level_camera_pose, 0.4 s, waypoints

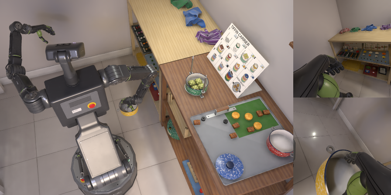R -212 1807 1262, 1 100 0, -76 1 65, 96, tips 13 -9 122, 21 115 118, 4 112 120, -12 117 116, -27 113 96. L -701 1219 1452, 45 89 -5, -47 19 -86, 60, tips 15 -9 125, 21 -85 125, 4 -84 125, -12 -85 122, -27 -87 109. Base. Camera 2286, -3 80 60, 100 4 0
R447952566501600500424501565096t500500500i500500500m500500500r500500500l500500500 L325805613545589495453519414060t500500500i500500500m500500500r500500500l500500500 B500500500

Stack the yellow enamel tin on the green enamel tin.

R442934575501600500424501565096t502486495i500501500m500506498r499502498l499503497 L325805613546589495453519414060
